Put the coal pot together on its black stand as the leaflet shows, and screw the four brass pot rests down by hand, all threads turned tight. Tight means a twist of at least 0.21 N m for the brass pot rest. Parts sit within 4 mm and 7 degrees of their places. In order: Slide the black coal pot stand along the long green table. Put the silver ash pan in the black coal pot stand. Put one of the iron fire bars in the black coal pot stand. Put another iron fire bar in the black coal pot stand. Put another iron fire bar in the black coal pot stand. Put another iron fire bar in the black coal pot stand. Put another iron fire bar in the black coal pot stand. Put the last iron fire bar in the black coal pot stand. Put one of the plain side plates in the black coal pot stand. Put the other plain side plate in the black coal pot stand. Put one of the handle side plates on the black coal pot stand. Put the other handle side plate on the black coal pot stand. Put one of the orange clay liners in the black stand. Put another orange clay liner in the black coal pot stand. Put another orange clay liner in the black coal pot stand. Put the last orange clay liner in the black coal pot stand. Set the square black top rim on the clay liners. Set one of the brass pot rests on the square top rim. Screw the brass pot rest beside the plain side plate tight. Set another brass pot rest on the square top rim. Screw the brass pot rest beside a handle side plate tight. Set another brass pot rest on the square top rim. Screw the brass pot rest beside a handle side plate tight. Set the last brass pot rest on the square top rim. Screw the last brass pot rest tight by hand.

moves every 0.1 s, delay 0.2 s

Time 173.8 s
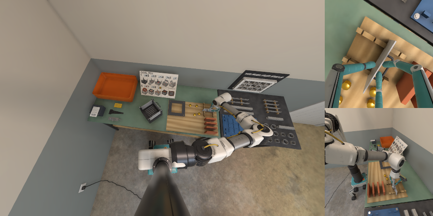C567 R631775360500600504489504401017t500485699i513508699m487508699e638661275

Rt500504500i496497500m504497500
Rt500504500i496497500m504497500
Rt500504500i496497500m504497500
Rt500499500i496497500m500499500
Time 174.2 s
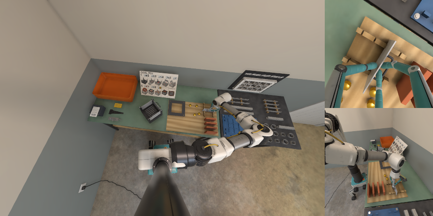C567 R631776360500600504489504401006t500490699i508505699m492505699e639661275

Rt500501500i499499500m501499500
Rt500510497i490493495m512493495
Rt500519492i478487488m523487488
Rt500525489i470482483m529482483
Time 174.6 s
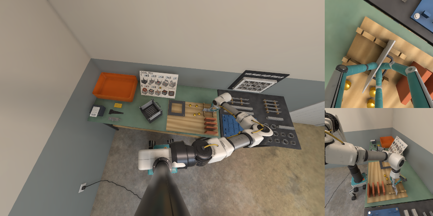C567 R631776360500600504489504401003t500490700i505504700m494504700e638661275

Ri471483483
Rm528483484
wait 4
R499497499
hold
hold
R498490498
R498483498
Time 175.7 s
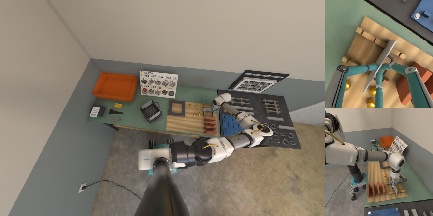C567 R631776360500600504489504401000t500493698i504503699m496503699e638661275

R496472499
R490463500500501500500
R475458502500503500500
R458457502499505500500
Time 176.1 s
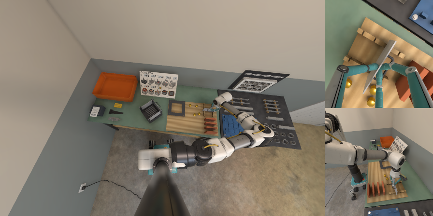C567 R630770360500600504489504401000t500493698i504503699m496503699e639659272

R443460503499507500500
R434464503499508500500
R429468503500509500500
R427471501499510500500e493500524
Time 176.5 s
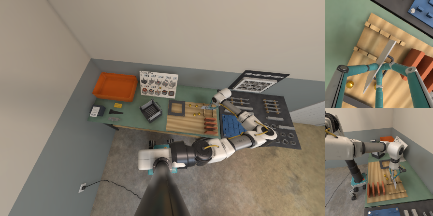C567 R617758361500600504483504402000t500493698i504503699m496503699e639658274

R426474500499510500500e491500528
R426476499499510500500e489501531
R425478498500510500500e487502533
R425479497500510500500e485502535
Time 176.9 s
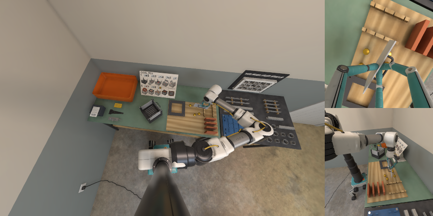C567 R594749362501600503472503404000t500493698i504503699m496503699e636658282

R425480497500509501500e481502539
R424481496499509501500
R424483495499510501500
R424483494499510500500
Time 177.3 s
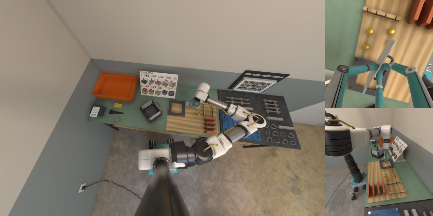C567 R570743362501600503462503408000t500493698i504503699m496503699e630659296

R424485493499510500500
R424485492499510501500e462500546
R424486492500510501500
R424487491500510501500
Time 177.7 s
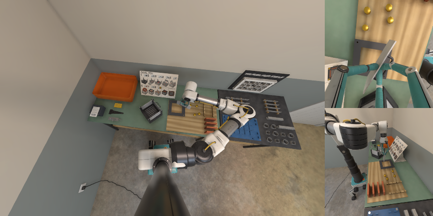C567 R546738360502600502452502412000t500493698i504503699m496503699e619660311

R424488490500510501500
R424489490500510501500
R423490489500510501500
R423491487499510501500e441501535
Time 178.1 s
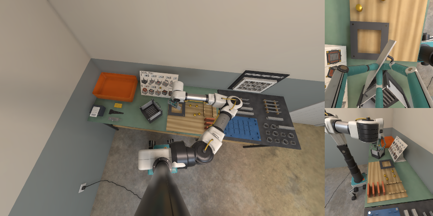C567 R522735358501600501442502419000t500493698i504503699m496503699e604661326

R424492486499510501500e437499532
R424493486500510501500
R424495485500510501500
R424497484500509501500
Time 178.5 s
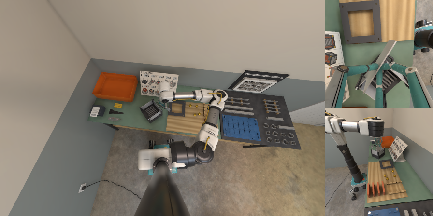C567 R497733354501600500433501426000t500493698i504503699m496503699e583661338

R424501483500509501500
R426504482500510500500
R432510482500509500500
R441515484500508501500
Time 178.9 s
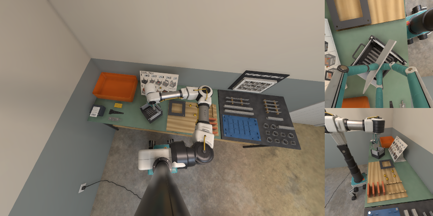C567 R473733350500600500425500433000t500493698i504503699m496503699e561663344

R458518488
R475516492500503501500
R488510495
R496505497
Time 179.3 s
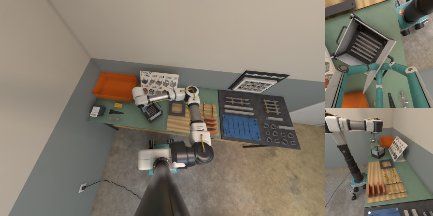C567 R456738346500600500420500440000t500493698i504503699m496503699e547667344

hold
R499499499501500500500
hold
R499498499
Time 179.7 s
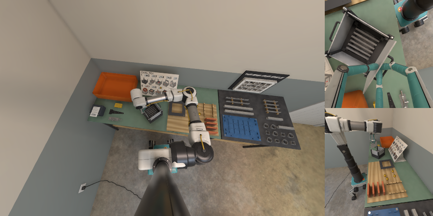C567 R454740345500600500420500440000t500493698i504503699m496503699e546668344

R499499498
R500500498500501501500
R500502498e504500500
R501503499499501501500e505501500
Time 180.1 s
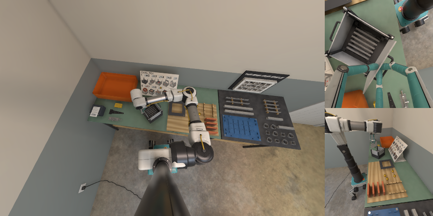C567 R454740345500600500420500440000t500493698i504503699m496503699e546668344

R500504499499500501500e504501500
R499505499
R499505499
R499506499
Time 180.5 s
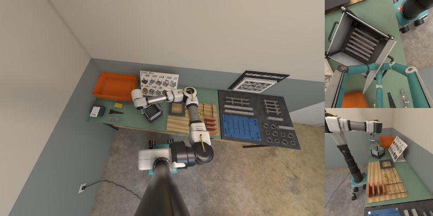C567 R454742345499600499419498441000t500493698i504503699m496503699e547669344

R499506499
R499505499
R499504498
hold
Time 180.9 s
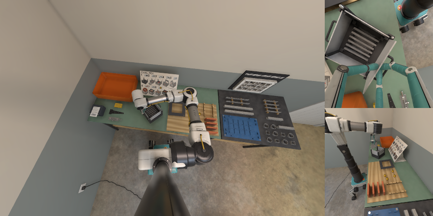C567 R454744345498600499419498441000t500493698i504503699m496503699e547670344

hold
hold
R499499499
hold
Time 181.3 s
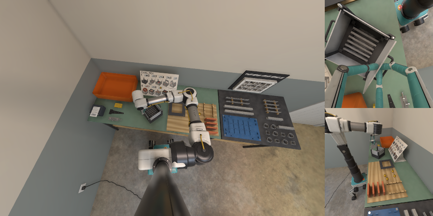C567 R454745345498600499419498441000t500493698i504503699m496503699e547670344

hold
R499500499
hold
hold
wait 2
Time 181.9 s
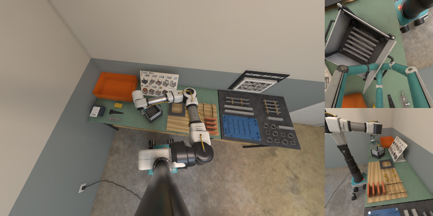C567 R454746345498600499419498441000t500493698i504503699m496503699e547671344

R500504499
R500511499
R500522499
R499530499
R499534499
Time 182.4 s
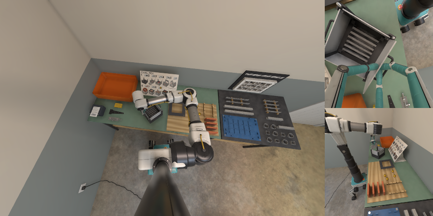C567 R454748345498600499419498441000t500493698i504503699m496503699e547673343

R499533499
R499526499
R499519498
R499510499
